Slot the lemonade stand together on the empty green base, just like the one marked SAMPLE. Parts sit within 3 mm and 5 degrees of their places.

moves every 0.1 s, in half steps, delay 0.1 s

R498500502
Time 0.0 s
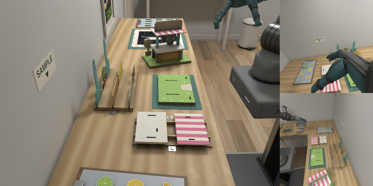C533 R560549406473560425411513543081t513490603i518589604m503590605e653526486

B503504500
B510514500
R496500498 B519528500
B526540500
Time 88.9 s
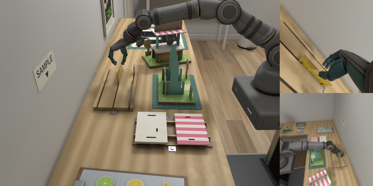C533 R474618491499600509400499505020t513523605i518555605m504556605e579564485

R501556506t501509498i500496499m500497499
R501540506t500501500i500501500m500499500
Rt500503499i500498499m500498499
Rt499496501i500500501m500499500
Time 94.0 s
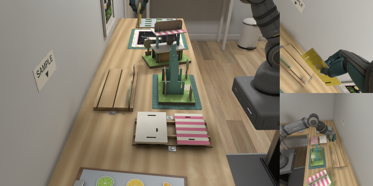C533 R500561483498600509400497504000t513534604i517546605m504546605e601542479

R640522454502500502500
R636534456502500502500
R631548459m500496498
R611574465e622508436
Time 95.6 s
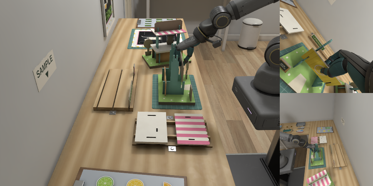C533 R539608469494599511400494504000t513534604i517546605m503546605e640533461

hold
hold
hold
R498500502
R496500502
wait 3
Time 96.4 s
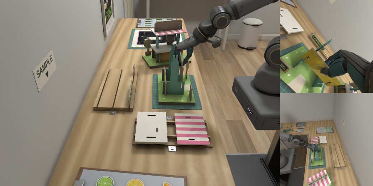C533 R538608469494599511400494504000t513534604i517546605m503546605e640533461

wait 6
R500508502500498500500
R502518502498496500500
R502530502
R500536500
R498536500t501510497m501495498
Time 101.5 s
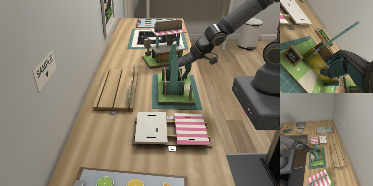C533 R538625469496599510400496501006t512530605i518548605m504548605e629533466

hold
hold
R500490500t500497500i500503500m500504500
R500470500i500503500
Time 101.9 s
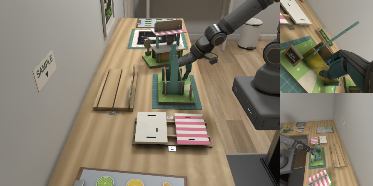C533 R538625469496599510400496501014t512526605i518552605m504552605e629533466

R502440498t500496500i500504500m500505500
R502410496t500491500i500509500m500508500
R501384494t500486500i500513500m500513500
R500368496t500483500i500517500m500516500
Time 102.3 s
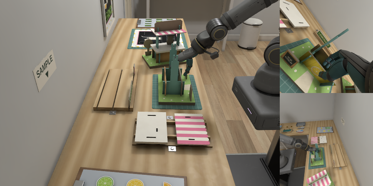C533 R539618469496599510400496501023t512522605i518557605m504558605e634533464

R495362488t500481500i500518500m500518500
R488364477t501481500i500518500m500518500
R475384450500500498500t501483499i500516499m500517500
R460420420498500498500
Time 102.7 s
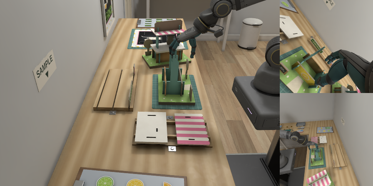C533 R538597467496599510400496501066t512500605i518579606m504578606e643534462

R447458395496500498500
R440490379496500498500t500498499
R437508374494500499500
R437516370
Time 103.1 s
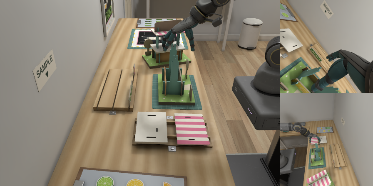C533 R531587452497600509400497501081t513490603i518589604m504589606e635533463

R435520370494498501500
R435526372494498501500
R438542378494500503500e364544509
R442562385494500503500
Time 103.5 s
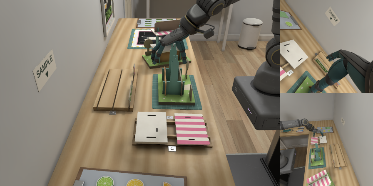C533 R521590432498600506400498501081t513489603i518589604m504589606e615535470

R452584398494500503500
R459604416
R467618431496500500500
R470626443
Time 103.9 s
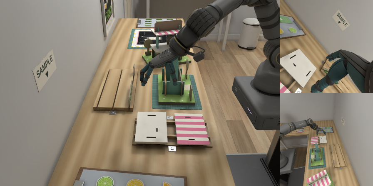C533 R512601414498600503400498501081t513489603i518589604m504589606e597543467

R477616452
R482596464
R490566477
R493536489
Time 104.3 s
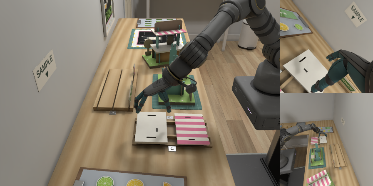C533 R507620405498600503400498501081t513489603i518589604m504589606e587552461

hold
hold
hold
hold
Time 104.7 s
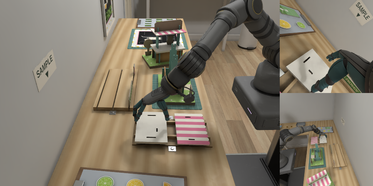C533 R507625404498600502400498501081t513489603i518589604m504589606e586554459

hold
hold
R502496502
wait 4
Rt500499500i500502499
Rt500494498i500507497m500504498
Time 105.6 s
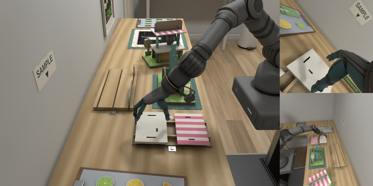C533 R507624404498600502400498501081t513489603i518589604m504589606e586554459

Rt500488494i500515492m500511494
Rt498484490i500518488m500516490
Rt499485488i500512490m500516488
Rt499491491i500509492m500511491
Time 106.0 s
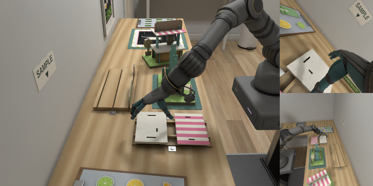C533 R507624404498600502400498501081t512476596i518604596m504602599e586554459

Rt499495495m500507494
Rt501498498
hold
R498506502t501502502i500498501m500499500
R498516502t500503502i500496503m500498501e490510505
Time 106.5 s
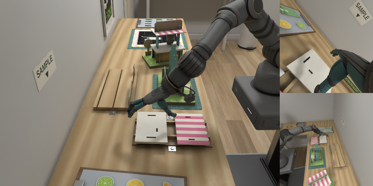C533 R507624404498600502400498501081t512469589i518610590m503611591e586554459

R498532502t500501501m500498502e488514503
R498548502498500498500i500499501m500500501
R498554502t500503502i500498501m500499501
R498550502t500503503i500495504m500495504
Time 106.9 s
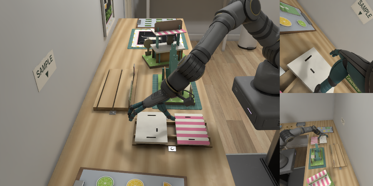C533 R507629404498600502400498501081t513471591i518607593m503609592e584556460

R500536502t500504503
R500520502t500503503m500495504
Ri500499501
Rt500502501
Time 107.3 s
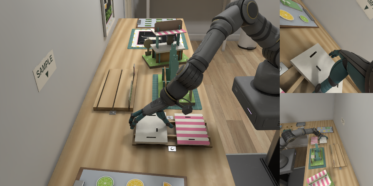C533 R506635404498600501400498501081t513474594i518602596m503604596e583558459

Rt500502501i500494503m500495503
Rt500503502i500493504m500495504
Rm500495504
Rt500503502i500497502m500495503
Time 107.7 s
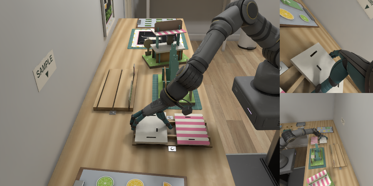C533 R506636404498600501400498501081t513477596i518598599m504600599e583558459

Ri500501499m500494503
Rt500503502m500494503
Rt500504502m500495503
Rt500504502i500502499m500495502
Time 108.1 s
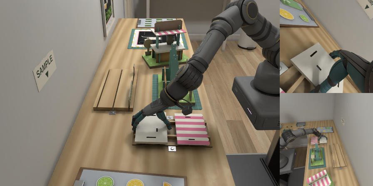C533 R506636404498600501400498501081t513480598i518597599m504594603e583558459

Rt500501500m500499500
Rt500503501i500498501m500498500
Rt500507502i500495502m500497500
hold
Rt500507502i500496502m500495501
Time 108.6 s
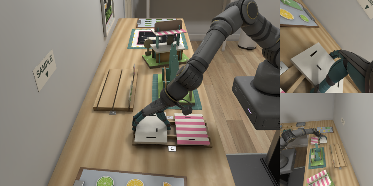C533 R506636404498600501400498501081t513484600i518596599m504592604e583558459

Rt499505502m500494501
Ri500496502
Ri500495502
R500490502
R500476502
R500464502
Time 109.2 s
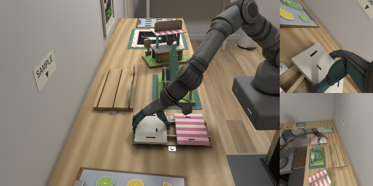C533 R506635404499600501400499501081t513485601i518596600m503593604e583558459

R498456502
R498460500
R500472500
hold
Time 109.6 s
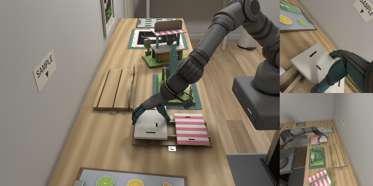C533 R506629404498600501400498501081t513485601i518596600m503592604e584556460

hold
hold
hold
R503482512t499504501m500493502
R506462523
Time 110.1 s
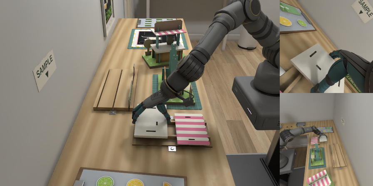C533 R507628404498600501400498501081t513485601i518596600m503592604e584555460

R512430541
R520406556498500500500
R523386566
R525378574
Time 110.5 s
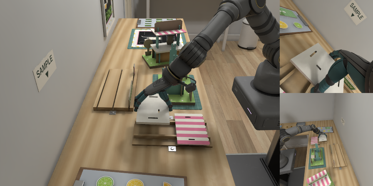C533 R509617410498600501400498501081t513485601i518596600m503592604e589550464

R528378580498500498500e575446549
R531384587e583450544
R536396601498500498500e594452537
R539414615498500498500
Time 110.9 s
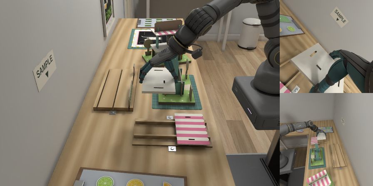C533 R513598423498600500400498501081t513485601i518596600m503592604e601541471

R545440626498500498500
R547462634496498498500t499503501i499495502m501493501
R548480638
R548490642496500498500
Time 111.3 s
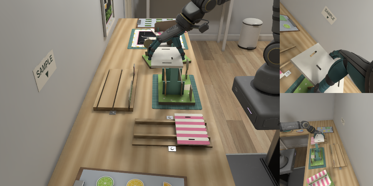C533 R521589442499600498400499500081t513485601i518596600m504592604e619534472

R546496638
R543500630496500500500
R534516597
R522530562498500500500
